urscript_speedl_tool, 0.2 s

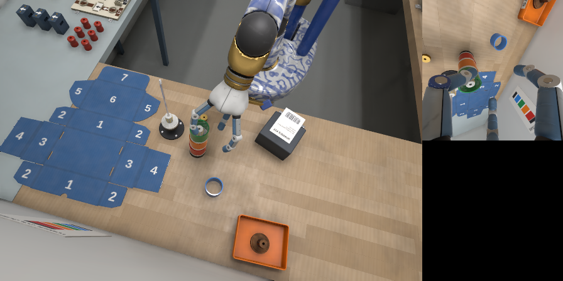R 39 515 242, -24 89 -39, -45 -46 -77, 77, tips 0 -39 146, 43 25 146, -43 25 146. Base. Camera 718, 5 92 39, 100 -5 0

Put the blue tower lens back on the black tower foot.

speedl(in_tool([0.148, 0.055, 0.076, 0.02, 0.09, -0.20]), a=5)
rq_move(117)
set_thumb([0.000, 0.000, 0.000])
set_index([0.000, 0.000, 0.000])
set_middle([0.000, 0.000, 0.000])
set_base([0.000, 0.000, 0.00])
